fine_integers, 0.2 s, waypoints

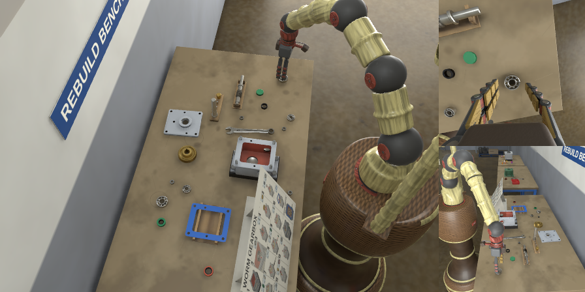R 608 -386 66, 0 0 -100, 22 -98 0, 65. Base. Camera 112 830 1465, 32 -43 -85, -84 -55 -4
60760,-38553,6573,-31229,-3418,12,6549,0,0,0

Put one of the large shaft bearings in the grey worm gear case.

60645,-38661,4089,-31221,-3415,27,5652,1,11,1
